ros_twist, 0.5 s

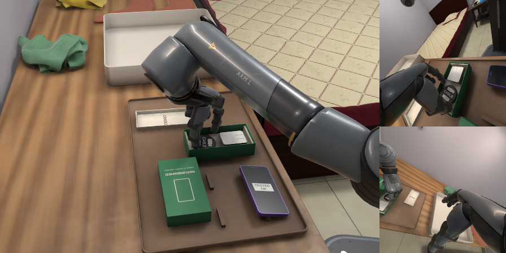R 503 -148 320, 0 0 -100, 100 0 0, 96, tips 17 -13 122, 29 106 123, 6 107 125, -18 107 121. L 599 91 46, 0 0 -100, 37 93 0, 31, tips 16 -14 123, 26 -79 125, 6 -44 67, -13 -41 60. Base. Camera 554 759 547, 9 -80 -59, -99 -12 1

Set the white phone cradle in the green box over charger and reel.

right_twist: {linear: {x: 0.000, y: 0.000, z: 0.000}, angular: {x: 0.00, y: 0.00, z: 0.00}}
right_gripper: {position: 0.096}
right_thumb: {thumb_x: 0.000, thumb_y: 0.000, thumb_z: 0.000}
right_index: {index_x: 0.000, index_y: 0.000, index_z: 0.000}
right_middle: {middle_x: 0.000, middle_y: 0.000, middle_z: 0.000}
right_ring: {ring_x: 0.000, ring_y: 0.000, ring_z: 0.000}
left_twist: {linear: {x: 0.001, y: 0.000, z: 0.038}, angular: {x: 0.00, y: 0.00, z: 0.00}}
left_gripper: {position: 0.031}
left_thumb: {thumb_x: 0.000, thumb_y: 0.000, thumb_z: 0.000}
left_index: {index_x: 0.000, index_y: 0.000, index_z: 0.000}
left_middle: {middle_x: 0.000, middle_y: 0.002, middle_z: 0.009}
left_ring: {ring_x: 0.000, ring_y: 0.003, ring_z: 0.009}
cmd_vel: {linear: {x: 0.000, y: 0.000}, angular: {z: 0.000}}
